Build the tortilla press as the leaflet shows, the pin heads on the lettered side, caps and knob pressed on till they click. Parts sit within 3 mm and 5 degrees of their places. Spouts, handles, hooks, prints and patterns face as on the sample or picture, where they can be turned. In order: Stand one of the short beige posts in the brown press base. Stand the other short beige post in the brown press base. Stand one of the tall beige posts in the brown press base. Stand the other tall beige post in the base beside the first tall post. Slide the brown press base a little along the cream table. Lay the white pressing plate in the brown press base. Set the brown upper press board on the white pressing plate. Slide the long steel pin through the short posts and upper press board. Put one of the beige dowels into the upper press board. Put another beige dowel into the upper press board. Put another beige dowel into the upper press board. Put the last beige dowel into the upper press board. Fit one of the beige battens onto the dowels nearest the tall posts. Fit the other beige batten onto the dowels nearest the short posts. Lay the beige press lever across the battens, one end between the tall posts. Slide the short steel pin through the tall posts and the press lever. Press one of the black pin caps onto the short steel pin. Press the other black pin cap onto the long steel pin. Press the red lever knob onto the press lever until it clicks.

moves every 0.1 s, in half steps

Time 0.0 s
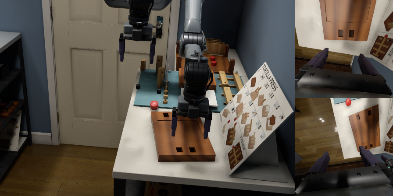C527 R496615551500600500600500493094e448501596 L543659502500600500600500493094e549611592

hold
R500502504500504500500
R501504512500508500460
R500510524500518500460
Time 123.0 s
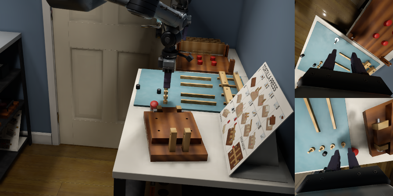C527 R530666612500600500493500400026e500563554 L549642708500600500594500534046e519548769

R502530504
R502518498
hold
hold
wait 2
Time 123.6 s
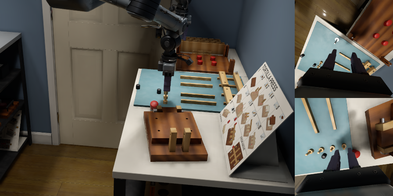C527 R530669612500600500493500400026e500566555 L549642708500600500594500534046e519548769

hold
R498512500
R498528500
R498544500
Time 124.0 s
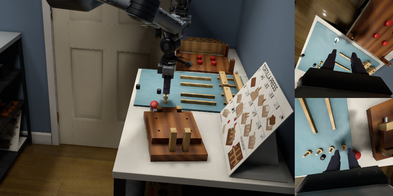C527 R530674612500600500493500400026e500568556 L549642708500600500594500534046e519548769

R498552500
R498544500
R500532498
R502516500
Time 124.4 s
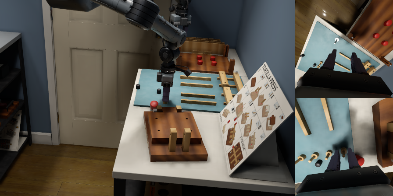C527 R530682612500600500493500400026e499574558 L549642708500600500594500534046e519548769

hold
hold
R500500498500500500474
hold
R500500500
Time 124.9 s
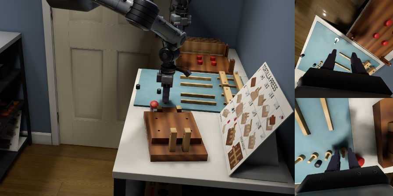C527 R530683612500600500493500400026e499574558 L549642708500600500594500534046e519548769

hold
hold
hold
hold
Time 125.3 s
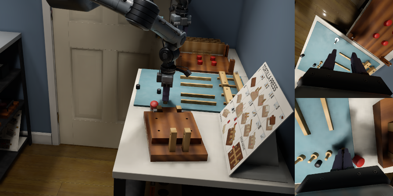C527 R530683612500600500493500400007e499574558 L549642708500600500594500534046e519548769

hold
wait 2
R500482500
R500464498
R503446490500502500500
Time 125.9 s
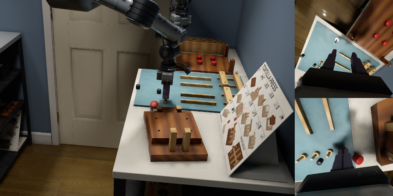C527 R530679612500600500493500400007e499572557 L549642708500600500594500534046e519548769

R506434475
R514440445500502500500
R522456418500504500500e476460448
R523468404e470462444
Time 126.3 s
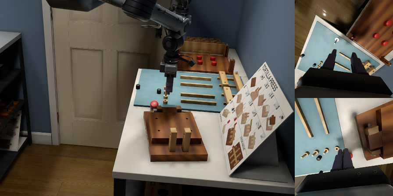C527 R532667603501600500492500400007e496563547 L549642708500600500594500534046e519548769

R525474400500504500500
R525480400
R527484400500504500500
R527488398500506500500
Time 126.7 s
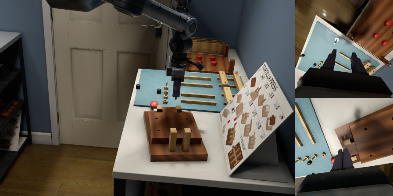C527 R538662581500600500489500401007e489558536 L549642708500600500594500534046e519548769

R527492396
R527494398498504500500
R527496400498504500500
R525500404500504500500
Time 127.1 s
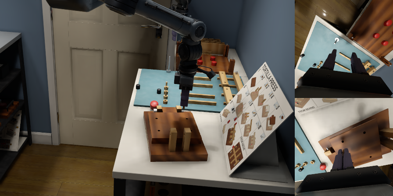C527 R544660556500600500485500401007e484556531 L549642708500600500594500534046e519548769

R524506410500504500500e498498498
R520520422
R519530436500502498500
R509536459
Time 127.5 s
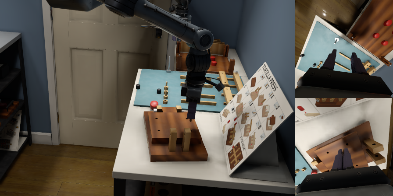C527 R549664538500600501483501402007e484558532 L549642708500600500594500534046e519548769

R505534480498502500500
R504520496
hold
hold
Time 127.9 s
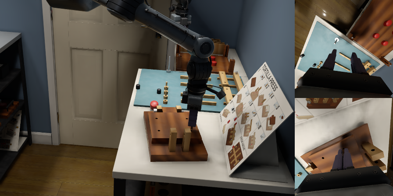C527 R550668536500600500482500402007e486561534 L549642708500600500594500534046e519548769

hold
hold
R498502500
R498508500
R498512500
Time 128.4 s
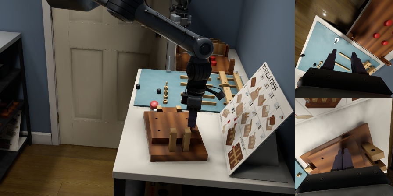C527 R549669536500600500482500402007e486562534 L549642708500600500594500534046e519548769

R500510502
R500510500
R498512500
R498512502
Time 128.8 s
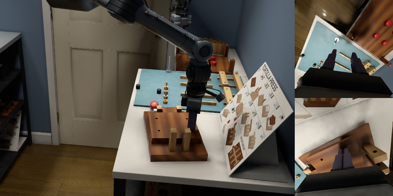C527 R549671536500600500482500402007e486563534 L549642708500600500594500534046e519548769

R496514502
R494516502
R492520503
R492522503
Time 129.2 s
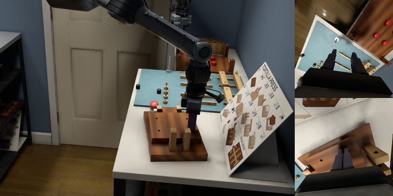C527 R549672536501600500482500402007e486563534 L549642708500600500594500534046e519548769

R492526503
R492528503
R490528503
R488528503
